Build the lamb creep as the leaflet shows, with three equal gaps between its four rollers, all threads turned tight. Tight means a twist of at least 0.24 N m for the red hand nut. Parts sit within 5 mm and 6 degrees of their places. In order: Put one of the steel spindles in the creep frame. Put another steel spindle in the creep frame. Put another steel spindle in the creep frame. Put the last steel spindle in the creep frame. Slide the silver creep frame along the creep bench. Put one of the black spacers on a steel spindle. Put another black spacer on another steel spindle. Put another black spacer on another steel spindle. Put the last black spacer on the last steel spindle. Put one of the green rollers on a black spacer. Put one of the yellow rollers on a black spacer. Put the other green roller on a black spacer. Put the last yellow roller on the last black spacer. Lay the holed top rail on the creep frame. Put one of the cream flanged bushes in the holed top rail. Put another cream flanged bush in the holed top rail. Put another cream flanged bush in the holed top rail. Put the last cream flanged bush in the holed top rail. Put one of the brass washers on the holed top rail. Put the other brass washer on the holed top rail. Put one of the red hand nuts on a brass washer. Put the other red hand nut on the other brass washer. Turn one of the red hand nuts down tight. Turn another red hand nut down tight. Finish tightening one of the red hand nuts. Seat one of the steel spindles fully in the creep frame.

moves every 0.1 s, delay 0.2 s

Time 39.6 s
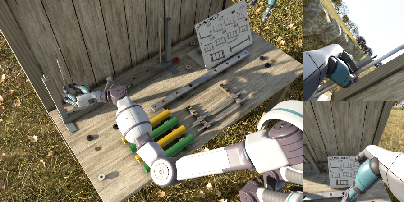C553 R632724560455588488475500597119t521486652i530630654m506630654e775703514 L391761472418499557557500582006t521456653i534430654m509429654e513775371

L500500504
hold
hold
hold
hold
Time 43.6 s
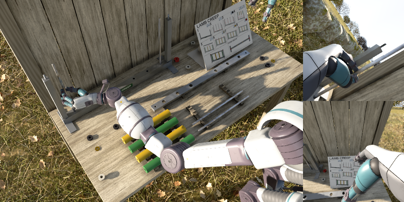C553 R632724559455588488475500597119t521486652i530630654m506630654e775703514 L386774475418500557557498582006t522456653i534430654m509429653e523784385

L500504500e505503505
L500505500e505504505
L501505500e505504505
L501504500e506504506
L500503500e506504506
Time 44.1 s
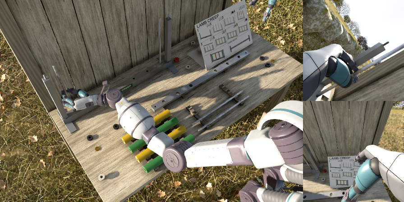C553 R632724559455588488475500597119t521486652i530630654m506630654e775703514 L385777475418500557557498582006t522456653i534430654m509429653e526787387

L500504500e506504506
L501505500e506504506
L501504500e506503506
L500505499e506504507
L500504499e506503507
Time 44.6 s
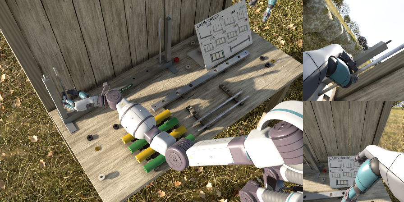C553 R632724559455588488475500597119t521486652i530630654m506630654e775703514 L386779475418500557557498582006t522456653i534430654m509429653e529789390

Le504502505
hold
hold
hold
L500500500
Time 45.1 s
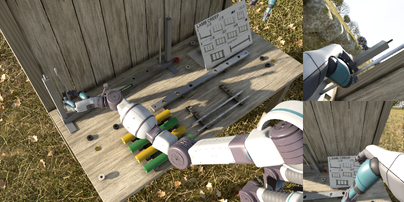C553 R632724559454588488475500597119t521486652i530630654m506630654e775703514 L386780475418499557557498582006t522456653i534430654m509429653e530789392

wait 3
Lt502484495i499507498m499507498
L500501500t501493498i499503499m499503499
L500502500t500501500i499500500m500500499
Li500500499m500500499
Lt500501500i500499500m500499500
Lm500499500
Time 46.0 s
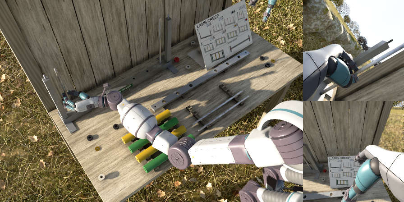C553 R632724559454588488475500597119t521486652i530630654m506630654e775703514 L386780475418499557557498582010t523458653i534428655m509428653e530790392

Lt500502500i500497500m500497500
Lt500506500i500493500m500493500
Lt499509500i500491500m500491501
Lt499506500
hold
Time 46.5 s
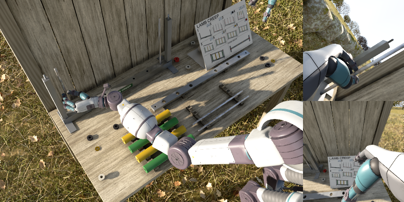C553 R632724559454588488475500597119t521486652i530630654m506630654e775703514 L386781475418499557557498582022t522463653i534422655m509421654e530790392

hold
hold
hold
hold
hold
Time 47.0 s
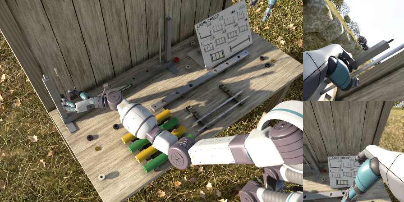C553 R632724559454588488475500597119t521486652i530630654m506630654e775703514 L386780475418499557557498582028t521466653i534418655m509418654e530790392

L501500499
L510499494499500500500
L521499489498501500500
L539495488494505500500
L554490491490509501500
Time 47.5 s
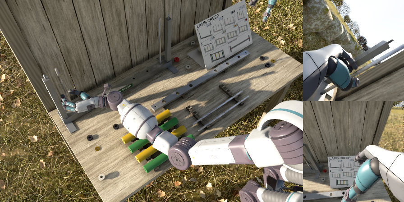C553 R632724559455588488475500597119t521486652i530630654m506630654e775703514 L388780474418500557557499582028t521466653i534418655m509418654e533794388

L564486495486512501500e521528443
L566484500484514501500e513517441
L566484503482515501500e505508441
L565484504482516500500e500500444
L565485504482516500500e494494446
